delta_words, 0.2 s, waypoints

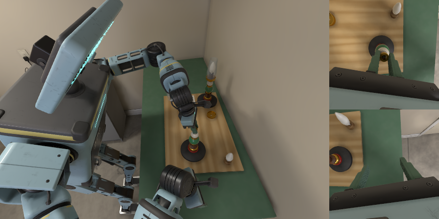R 77 644 165, 40 91 9, 20 1 -98, 76. L 93 612 427, 30 95 -8, -25 0 -97, 21. Base. Camera 1598, -6 74 67, 100 8 0

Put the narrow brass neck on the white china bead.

R right 0 L down 10 away 1 tipaway 0 close 5
